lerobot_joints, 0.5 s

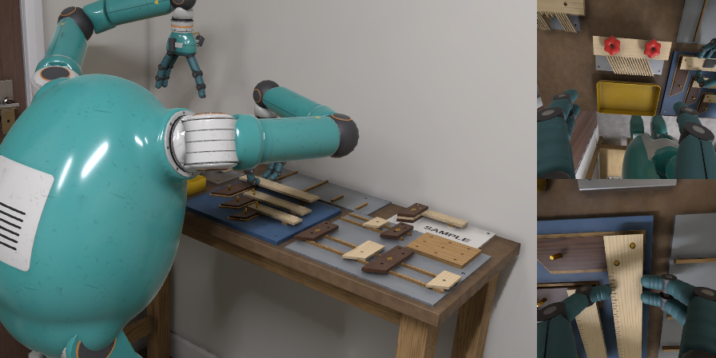R joints 99 42 -65 96 85 -95 75, 494 -49 20, 0 0 -100, 100 -1 0, 35, tips 0 -27 130, 12 25 131, -12 25 131. L joints 122 74 -66 106 -65 106 -25, 439 198 237, 0 0 -100, 0 -100 0, 126, tips 0 75 145, 12 -74 147, -12 -74 147. Torso joints 418. Base. Camera -854 -1062 640, 76 56 -34, 61 -79 5
{"right_j1.pos": 98.9, "right_j2.pos": 42.2, "right_j3.pos": -65.0, "right_j4.pos": 96.1, "right_j5.pos": 84.8, "right_j6.pos": -95.2, "right_j7.pos": 74.8, "right_grip.pos": 28, "right_thumb_x.pos": 0.0, "right_thumb_y.pos": -27.0, "right_thumb_z.pos": 129.8, "right_index_x.pos": 11.5, "right_index_y.pos": 25.2, "right_index_z.pos": 130.8, "right_middle_x.pos": -11.5, "right_middle_y.pos": 25.1, "right_middle_z.pos": 130.9, "left_j1.pos": 122.2, "left_j2.pos": 73.9, "left_j3.pos": -65.6, "left_j4.pos": 106.4, "left_j5.pos": -65.1, "left_j6.pos": 105.8, "left_j7.pos": -25.1, "left_grip.pos": 100, "left_thumb_x.pos": 0.0, "left_thumb_y.pos": 75.1, "left_thumb_z.pos": 145.4, "left_index_x.pos": 11.5, "left_index_y.pos": -74.0, "left_index_z.pos": 146.6, "left_middle_x.pos": -11.5, "left_middle_y.pos": -74.0, "left_middle_z.pos": 146.6, "t1.pos": 417.9, "forward.pos": 0.0, "left.pos": 0.0, "turn_left.pos": 0.0}

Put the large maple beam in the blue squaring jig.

{"right_j1.pos": 98.2, "right_j2.pos": 42.0, "right_j3.pos": -65.4, "right_j4.pos": 96.0, "right_j5.pos": 84.0, "right_j6.pos": -94.6, "right_j7.pos": 74.8, "right_grip.pos": 16, "right_thumb_x.pos": 0.0, "right_thumb_y.pos": -18.9, "right_thumb_z.pos": 126.5, "right_index_x.pos": 11.5, "right_index_y.pos": 18.4, "right_index_z.pos": 128.6, "right_middle_x.pos": -11.5, "right_middle_y.pos": 18.3, "right_middle_z.pos": 128.5, "left_j1.pos": 122.2, "left_j2.pos": 74.0, "left_j3.pos": -65.6, "left_j4.pos": 106.4, "left_j5.pos": -65.1, "left_j6.pos": 105.8, "left_j7.pos": -25.1, "left_grip.pos": 100, "left_thumb_x.pos": 0.0, "left_thumb_y.pos": 75.1, "left_thumb_z.pos": 145.4, "left_index_x.pos": 11.5, "left_index_y.pos": -74.0, "left_index_z.pos": 146.6, "left_middle_x.pos": -11.5, "left_middle_y.pos": -74.0, "left_middle_z.pos": 146.6, "t1.pos": 417.9, "forward.pos": 0.0, "left.pos": 0.0, "turn_left.pos": 0.0}
